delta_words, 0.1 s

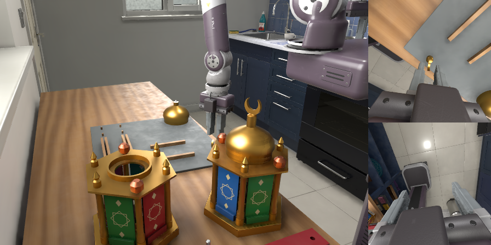R 602 136 1121, 0 100 0, 93 0 38, 94. L 97 385 841, 0 100 -1, -79 1 61, 23. Base. Camera 464, 0 39 92, 100 0 0

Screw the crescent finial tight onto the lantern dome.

R right 0 L down 1 away 1 tipaway 0 B500500500
